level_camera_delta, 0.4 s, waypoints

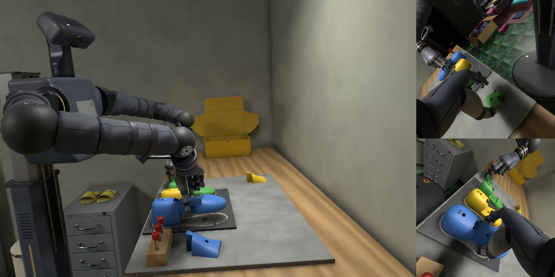R -77 326 821, 8 100 0, -1 0 100, 55, tips 15 11 125, 24 79 125, 6 83 125, -10 43 56, -22 41 51. L -150 331 1160, 0 100 0, 32 0 95, 57, tips 15 -11 125, 24 -83 126, 6 -83 126, -10 -40 66, -22 -39 59. Camera 402, -1 17 98, 100 6 0

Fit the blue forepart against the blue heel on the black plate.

R499510499500500500486t502538491i499482496m499480495r500500500l501499501 L500500500500500500501t500500500i500500500m500500500r500500500l500500500
